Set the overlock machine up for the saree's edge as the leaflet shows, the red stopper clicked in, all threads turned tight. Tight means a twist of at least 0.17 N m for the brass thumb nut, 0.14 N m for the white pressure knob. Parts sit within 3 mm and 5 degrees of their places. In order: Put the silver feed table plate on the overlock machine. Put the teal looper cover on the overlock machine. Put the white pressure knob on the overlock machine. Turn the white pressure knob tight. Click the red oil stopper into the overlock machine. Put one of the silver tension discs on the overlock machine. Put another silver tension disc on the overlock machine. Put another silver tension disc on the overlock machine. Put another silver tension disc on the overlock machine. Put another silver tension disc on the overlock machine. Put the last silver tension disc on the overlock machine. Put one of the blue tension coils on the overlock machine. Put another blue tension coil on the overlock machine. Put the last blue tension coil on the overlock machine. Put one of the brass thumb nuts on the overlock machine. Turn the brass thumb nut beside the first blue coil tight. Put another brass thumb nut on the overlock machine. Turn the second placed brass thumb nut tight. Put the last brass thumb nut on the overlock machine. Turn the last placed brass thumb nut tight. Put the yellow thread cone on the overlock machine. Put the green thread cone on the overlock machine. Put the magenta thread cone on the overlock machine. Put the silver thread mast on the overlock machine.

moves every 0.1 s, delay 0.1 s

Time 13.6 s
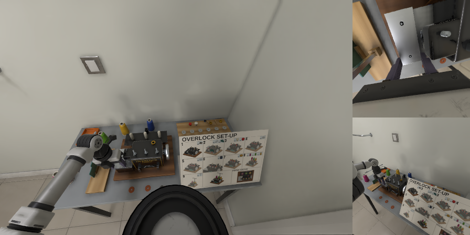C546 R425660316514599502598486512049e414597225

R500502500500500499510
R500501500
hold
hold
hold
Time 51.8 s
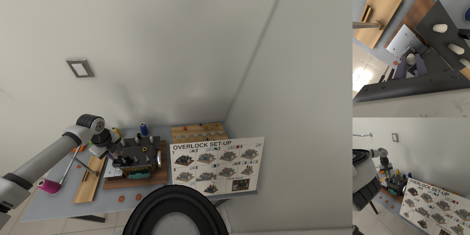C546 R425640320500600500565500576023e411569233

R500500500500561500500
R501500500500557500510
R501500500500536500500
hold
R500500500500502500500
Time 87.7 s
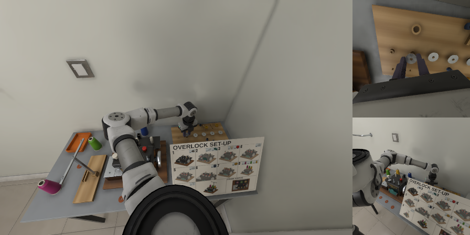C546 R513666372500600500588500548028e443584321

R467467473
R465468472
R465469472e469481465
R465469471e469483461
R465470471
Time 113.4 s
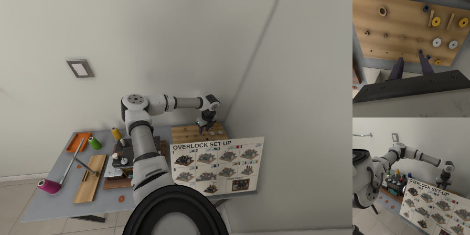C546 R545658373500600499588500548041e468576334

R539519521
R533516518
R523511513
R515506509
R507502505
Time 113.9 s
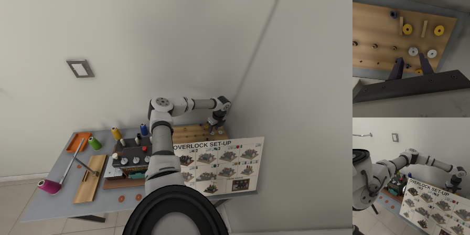C546 R561665381500600499588500548041e485583339

hold
hold
hold
R500500500
R500502500
R499508500
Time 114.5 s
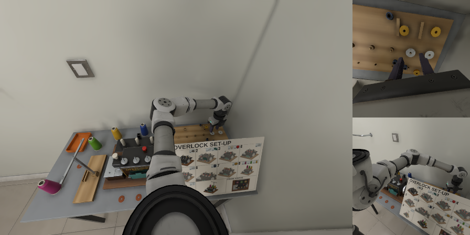C546 R561665381501600500588500548041e486583339

R499514500
R499517499501500500500
R499516499
R499513500
R500510500
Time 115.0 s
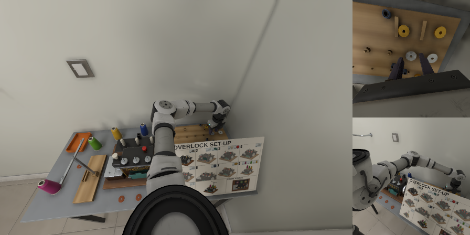C546 R561673381501600501587499548041e486587339

R500506500
hold
hold
R500500500500501500460
hold
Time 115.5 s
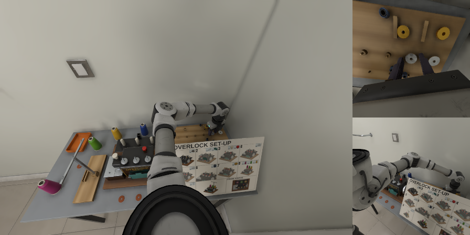C546 R561675381501600501588499548041e486588339

hold
hold
hold
hold
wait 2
R498487499
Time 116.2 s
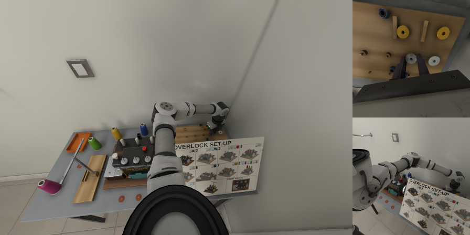C546 R561675381501600500588499548028e486588339

R493474496
R478470488
R464473480
R456474477499499500500
R454475475
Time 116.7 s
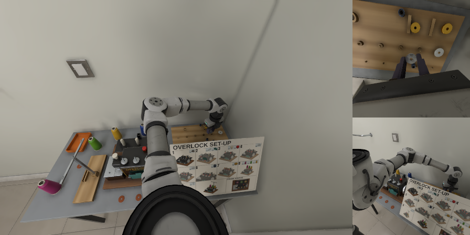C546 R550662375501600501588499548028e470578335

R454476475
R455476475
R455475475
R454475475
R454475475
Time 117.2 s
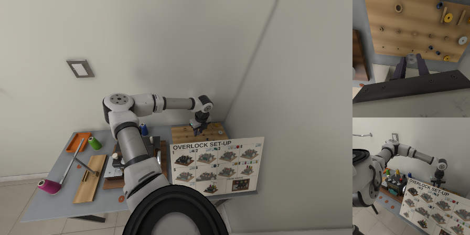C546 R526649362501600501588499548028e445566321

R454475475e459485461
R455475476499500500500
R455476476
R454477476
R453479475
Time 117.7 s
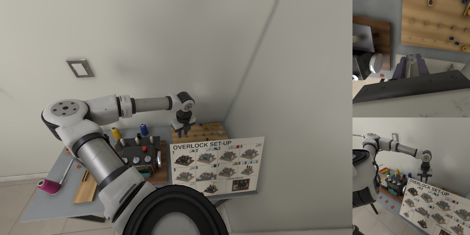C546 R502636348501600501588499548028e426558298

R452484474
R451489473
R450495473
R450498473
R450500473
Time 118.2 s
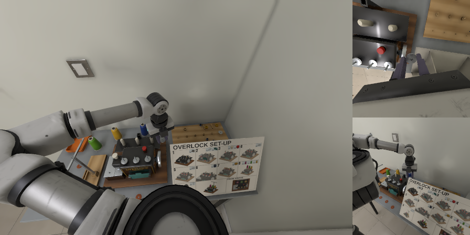C546 R473629332500600501588499548028e413555266

R450500474
R454500476
R461500479
R471500484
R481500490
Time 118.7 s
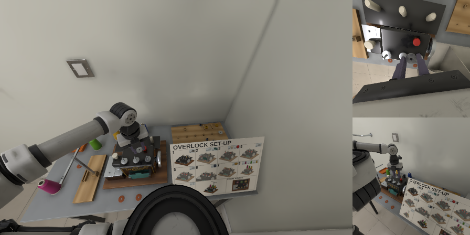C546 R451629320500600501588499548028e412557240

R491500495
hold
hold
hold
R503505496
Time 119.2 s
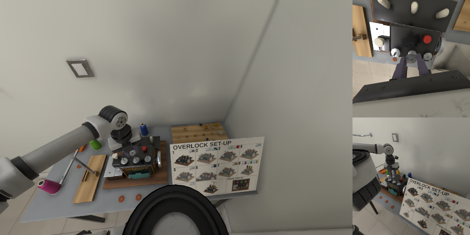C546 R449629319500600500588500548028e412557238

R505511492
R505513493
R502512497
R501514499
R500517500
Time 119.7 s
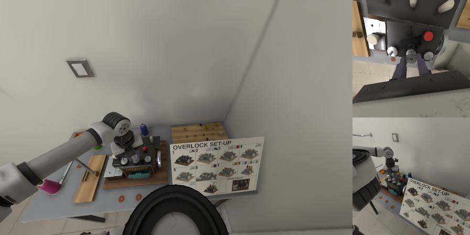C546 R451637316500600500588500548028e412560237

R500516500
R500511500
R500506500
hold
hold
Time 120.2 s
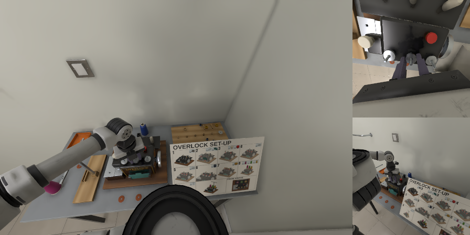C546 R451641316500600501588500548028e411562238

hold
R500499500500500500513
hold
hold
hold
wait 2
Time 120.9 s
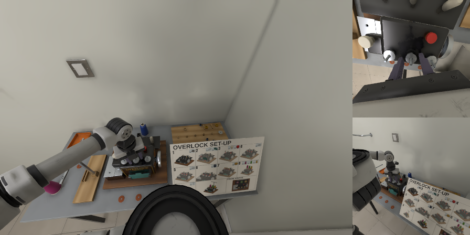C546 R451641316500600501588500548041e411562238

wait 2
R501488500
R504476502
R517472509
R531476517
R542486522
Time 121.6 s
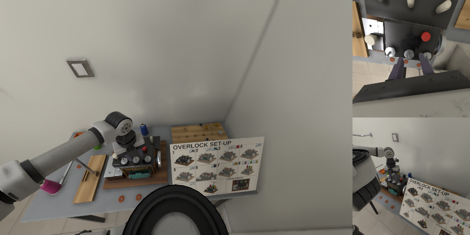C546 R456631319500600501588500548041e412557244

R546495524
R548499525
R548500525
R548500525
R548501525
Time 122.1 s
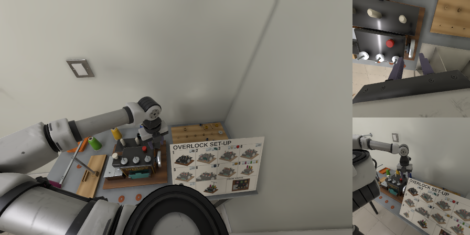C546 R480629332500600500588500548041e416554276

R548503524
R548505524
R547510524
R546515524
R545519524
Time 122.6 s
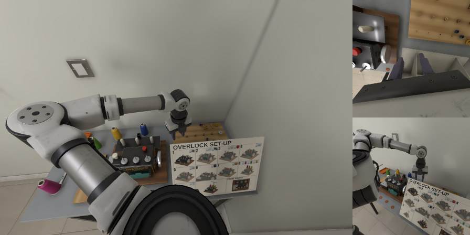C546 R505632345500600500588500548041e431557305

R544520523
R544521522
R544521523
R544521523
R544521523
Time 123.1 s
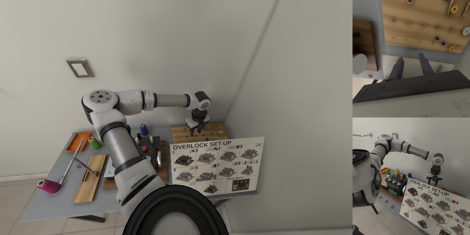C546 R529643358500600500588500548041e451565325

R543521523
R543521523
R544521523
R544521524
R544520524
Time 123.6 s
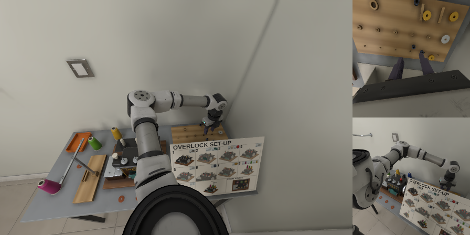C546 R555656372500600499588500548041e476575337

R543520523
R539518521501501500500
R533515518
R524511514
R515507509
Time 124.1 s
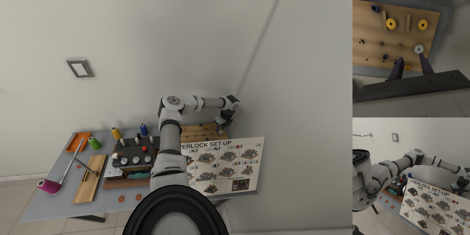C546 R574665382500600499588501548041e498583340

R506503505
R502500502
hold
hold
R499507501
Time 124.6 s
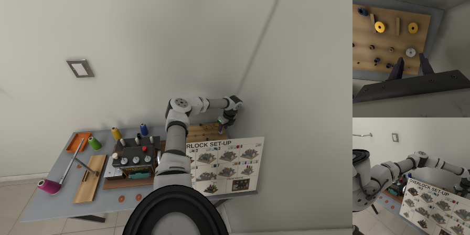C546 R576666383500600500588500548041e501584340

R499514501
R499517500
R499515500501500500500
R499513500
R500510500
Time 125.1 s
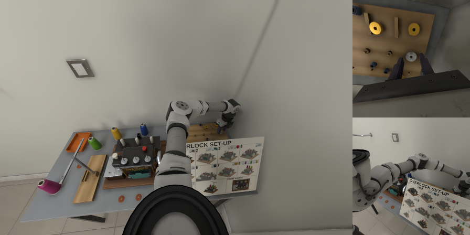C546 R575673383500600500588499548041e501588340

R500505500
hold
R500500500500500500460
hold
hold
hold
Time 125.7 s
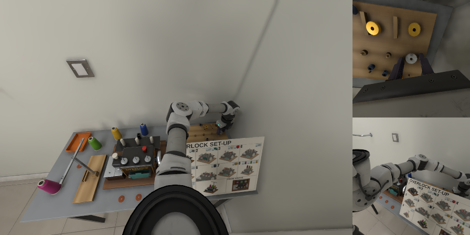C546 R575675383500600500588499548029e502589340

hold
hold
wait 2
R498488499
R494476497
R481472490
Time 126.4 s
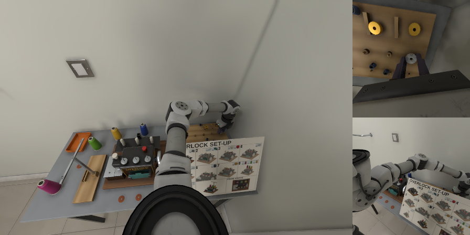C546 R574670383500600501588499548028e499586340

R467475482
R459477478499500500500
R457477477
R457478476
R457478476
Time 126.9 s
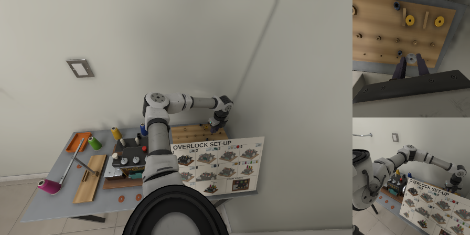C546 R552656370501600501588499548028e475574337

R457478476
R457478477
R457478477
R457477477499499500500
R457477476
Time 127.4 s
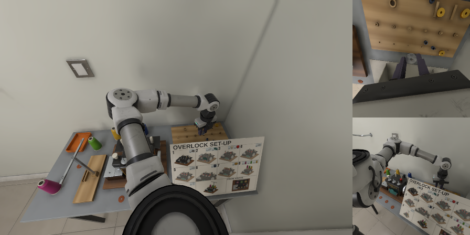C546 R530643358501600501588499548028e451564325

R458477476
R457478477
R457478477
R456480477499500500500
R456483476
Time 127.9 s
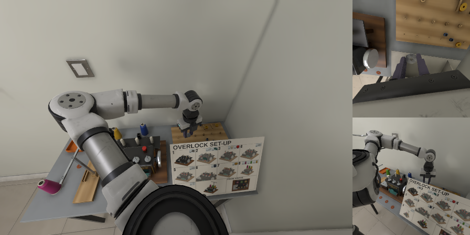C546 R509633346501600501588499548028e431555305

R455488475
R454492475
R453496475
R453499474
R454500474
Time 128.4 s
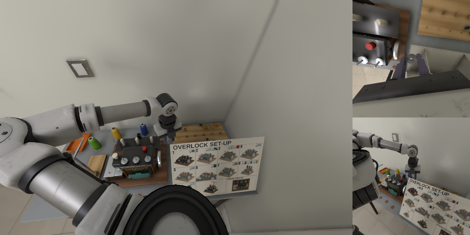C546 R482629331501600501588499548028e417553276

R455500475
R459500478
R465500481
R474500487
R483500492
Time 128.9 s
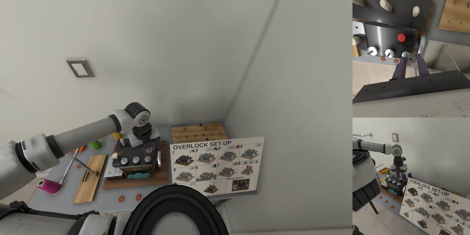C546 R465629321500600501588499548028e412554250

R492500496
hold
hold
hold
R503506496
R505511492
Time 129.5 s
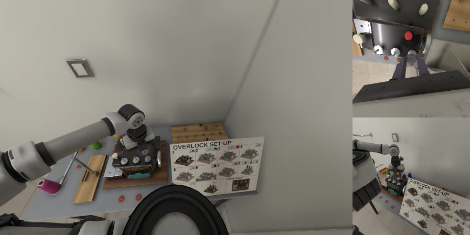C546 R463630319500600500588500548028e412555247

R504513493
R502512497
R501515499
R500517500
R500515500
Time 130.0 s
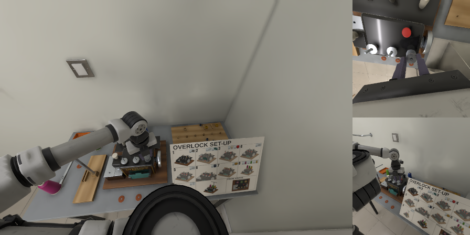C546 R464638318500600500588500548028e411558248

R500511500
Re498507500
hold
hold
hold
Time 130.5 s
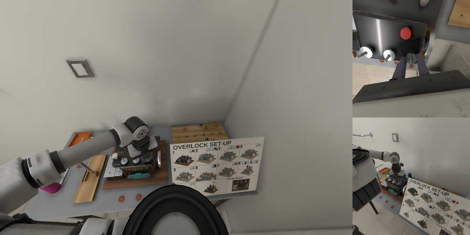C546 R464641318500600501588500548028e411561249

R500501500500500500513
hold
R500500500
hold
hold
hold
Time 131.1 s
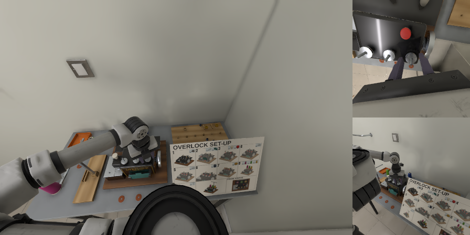C546 R464641318500600501588500548041e411561249

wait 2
R500488500
R502476501500500500485
R513471507
R525475515499501500500
R537485522
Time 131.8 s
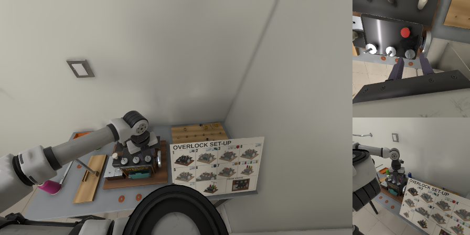C546 R468631320500600501588500548038e412555254

R544495526
R547500527500501500500
R547501526500502500500
R547500527
R546501527501501499500
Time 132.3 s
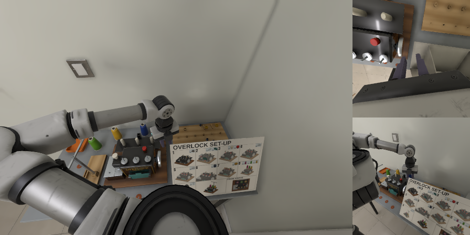C546 R491629334500600499589501546026e421554287

R546505526501502499500
R545510526
R544517525500501500500
R543522524500501500500
R541526523501501500500
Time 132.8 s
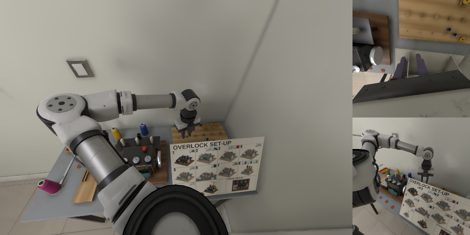C546 R518636349500600499590500544026e438558313

R539528523501502500500
R537531522
R536534521
R535535520501501500500
R534534520501502500500
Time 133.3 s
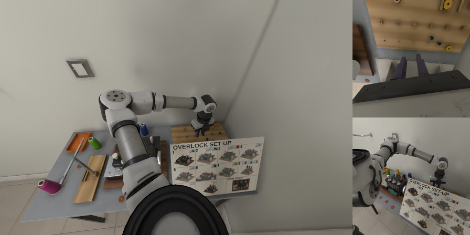C546 R536651360500600499591501542026e458570330

R530531518
R525527516501501499500
R518519511
R512512507
R506506504
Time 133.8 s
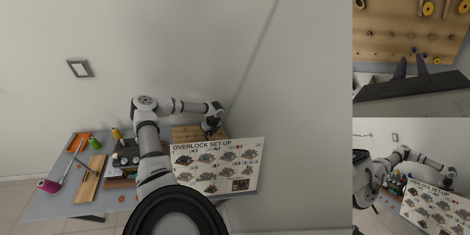C546 R549665368500600499591500540026e471579336

hold
hold
hold
hold
R499507501
R499514501
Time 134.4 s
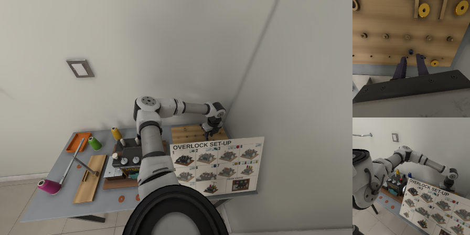C546 R550667369501600500591500541026e472580336

R499517501
R500515502
R500513501
R499510499
R499506500
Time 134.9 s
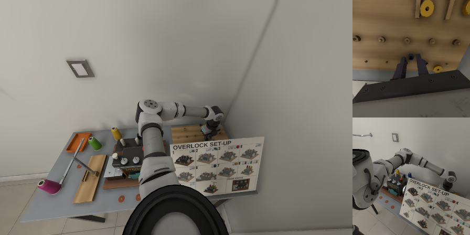C546 R550674369500600500591500541026e473584336

hold
hold
R501499500500501500474
hold
R500500500
